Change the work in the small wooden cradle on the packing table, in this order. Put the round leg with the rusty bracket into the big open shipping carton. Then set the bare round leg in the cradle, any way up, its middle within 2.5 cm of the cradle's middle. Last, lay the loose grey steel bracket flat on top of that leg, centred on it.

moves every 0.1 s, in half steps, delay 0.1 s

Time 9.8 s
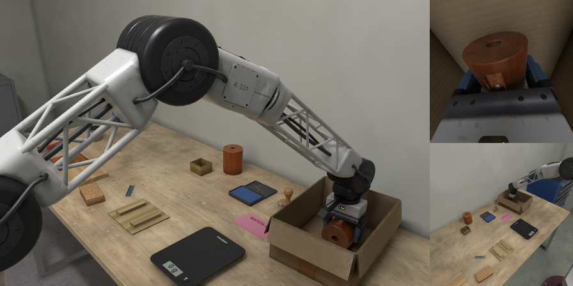C522 R591661473500600500425500566080e484524401

R500500500500500500515
hold
hold
hold
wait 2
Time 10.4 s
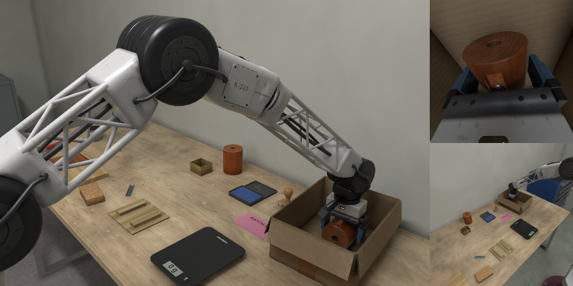C522 R591661473500600500425500566094e484524401

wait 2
R500486500
R500466500
R500436502
R496414504
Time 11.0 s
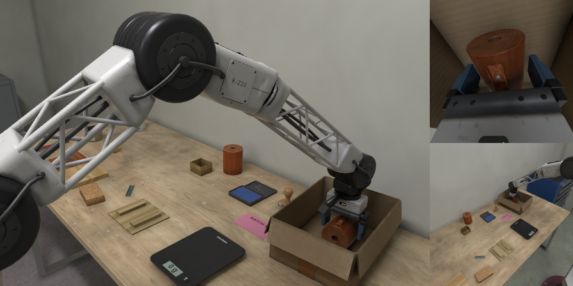C522 R591657473500600500425500566094e483522401

R491400516
R481400529
R468412551
R457430570
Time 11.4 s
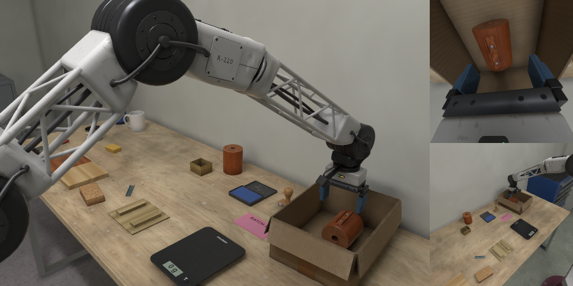C522 R589637477500600500425500566094e476515398

R447456582
R441476590
R440490594
R440498596
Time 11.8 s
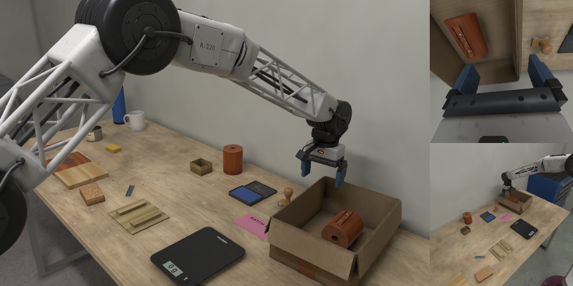C522 R578628495500600500425500566094e469512403

R438500596
R438500596
R440500594
R440502594
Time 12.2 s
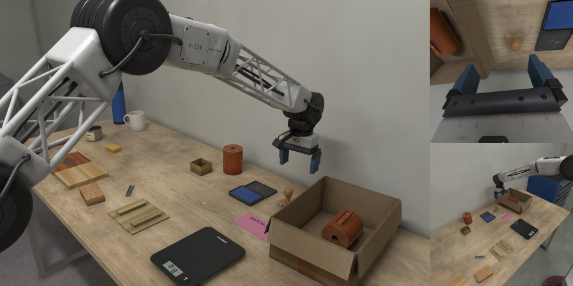C522 R565628515500600499425500566094e464514413

R440502594
R440500596
R440500596
R438500596
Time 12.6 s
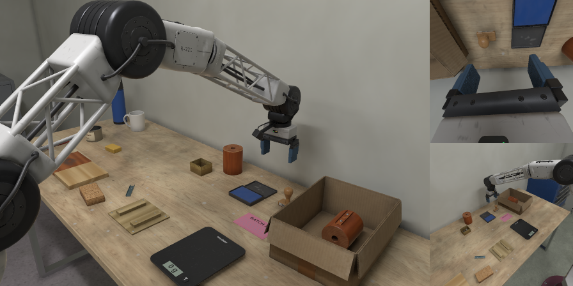C522 R552628535500600499425500566094e460518423

R440500594
R440502594
R440500594
R438502596
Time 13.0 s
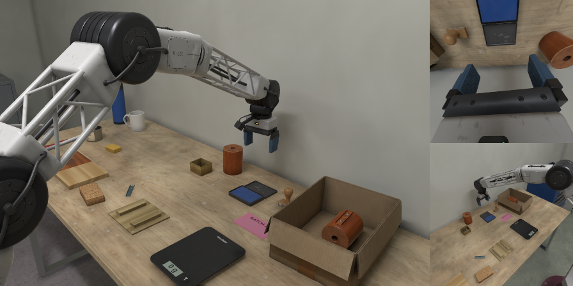C522 R539628555500600499425500566094e456523434

R440500594
R440504594
R442510594
R443522588
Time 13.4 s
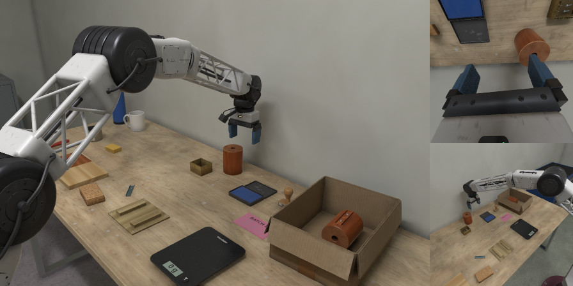C522 R527628575500600499425500566094e452531445

R453536574
R466544553
R481542531
R492534512
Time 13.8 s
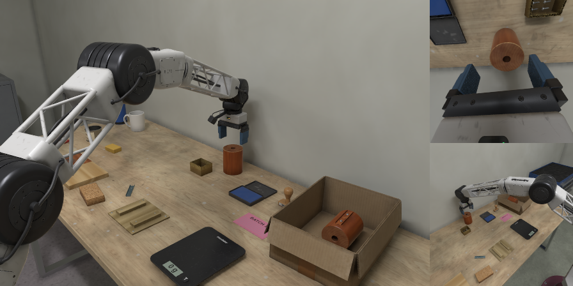C522 R518636589500600499425501566094e449540456

R498516504
hold
R500500500
hold
hold
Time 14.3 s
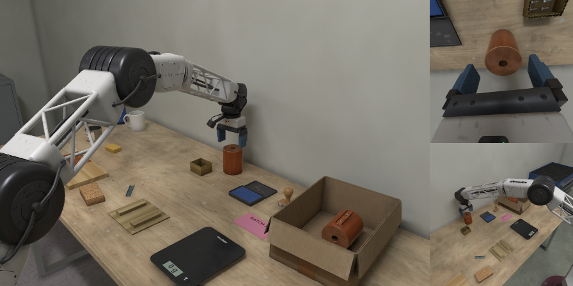C522 R517639590500600500425500566094e449542458

R502512502
R502526506
R504542508
R506550510
R504550508
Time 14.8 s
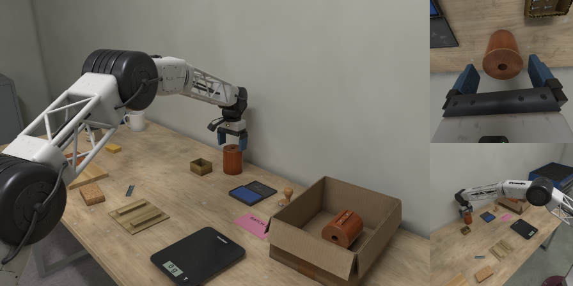C522 R518644591500600500425500566094e450545459

R502542504
R500530500
R500520500
R500508500
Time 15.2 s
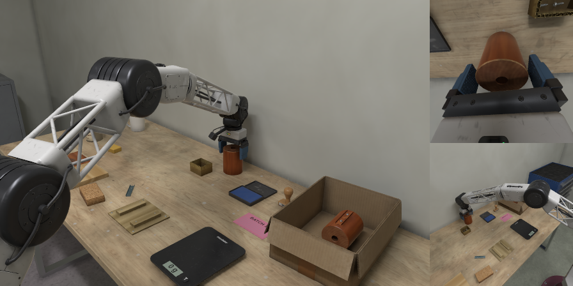C522 R519653592500600500425500566094e451550462

hold
R500500500500500500474
hold
hold
hold
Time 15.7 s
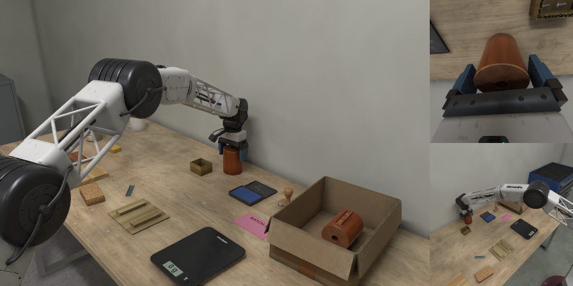C522 R519654592500600500425500566094e451550462

hold
hold
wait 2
R500484500
R498466498
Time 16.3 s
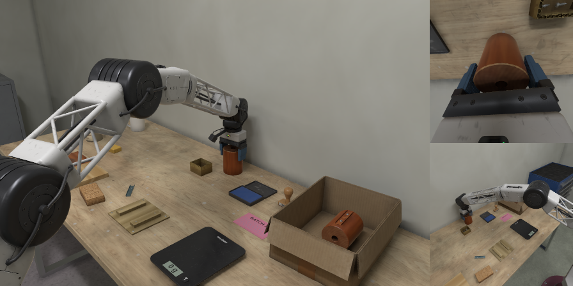C522 R518654592500600500425500566080e451550462

R492438492
R481426481
R465434463
R448454448
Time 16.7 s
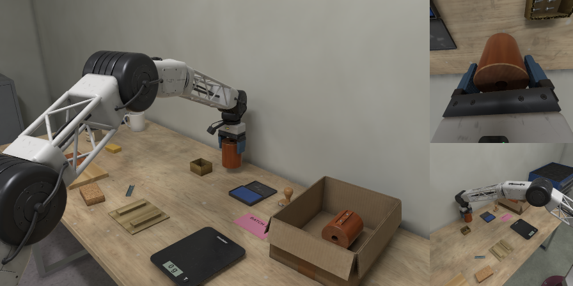C522 R517644590500600500425500566080e449544458

R433478434
R425488427
R421498423
R421498423
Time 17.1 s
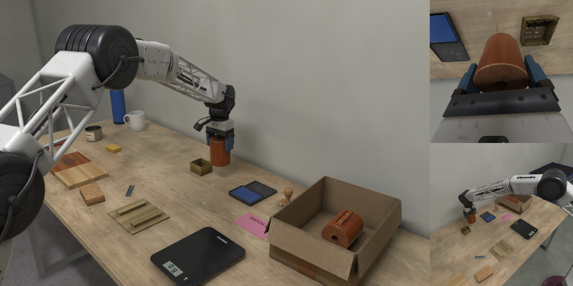C522 R504638577500600500425500566080e440528447

R421498421
R421496421
R423496421
R423496423
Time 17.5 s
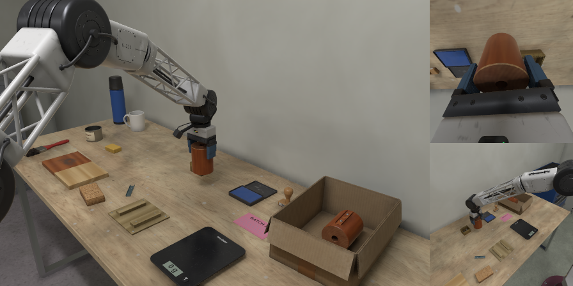C522 R487638561500600500425500566080e430515435

R421498423
R421498423
R423498423
R423496423
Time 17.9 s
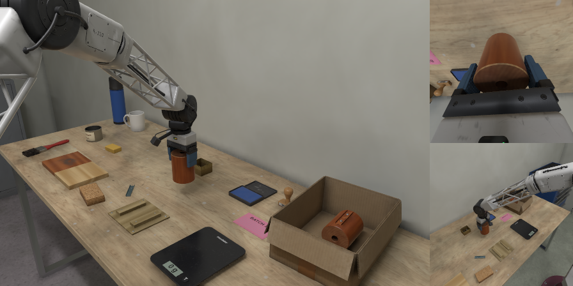C522 R471638545500600500425500566080e421505422

R421498421
R421498421
R421502423
R423508425
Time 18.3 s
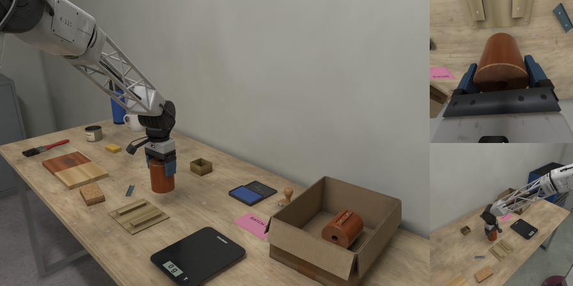C522 R454638528500600500425500566080e412496409

R433518432
R444530444
R463540463
R481540483
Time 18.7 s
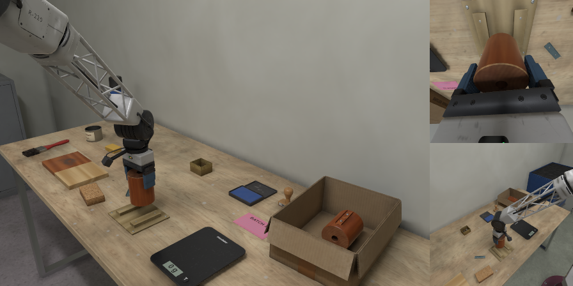C522 R440642514500600500425500566080e405492399

R494532494e505504520
R498522498
R500510502
hold
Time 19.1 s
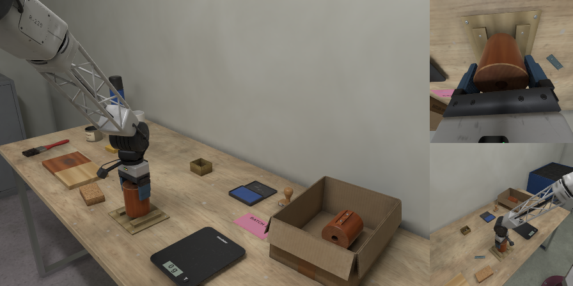C522 R437649512500600500425500566080e405493402

R500500500
hold
hold
R500502500500500500514
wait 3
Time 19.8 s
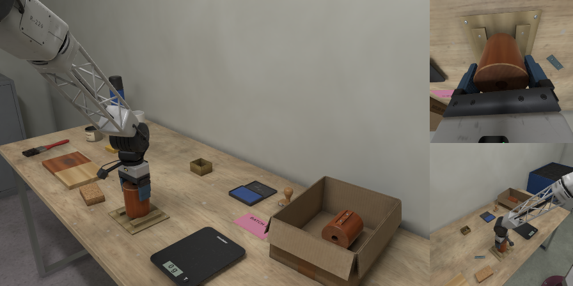C522 R437649512500600500425500566086e406493402

hold
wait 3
R500484500
R500464500
R498442502
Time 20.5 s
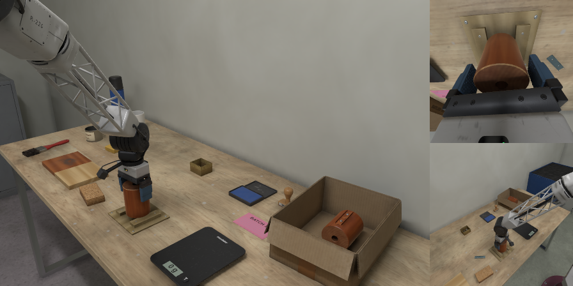C522 R437649512500600500425500566094e405493402

R496432510
R487438533500494500500
R478456553500486500460
R474478565500474500460
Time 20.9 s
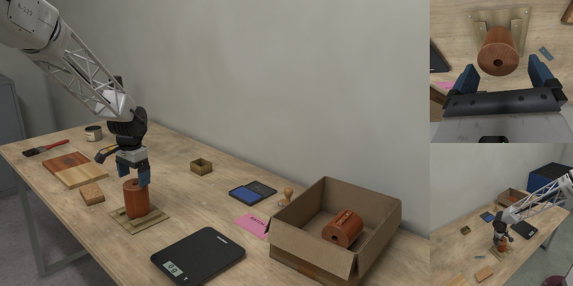C522 R436636515500600500424500565094e403489396

R475492567500466500460
R473504567500462500460
R472508565500462500500
R474518563500462500500
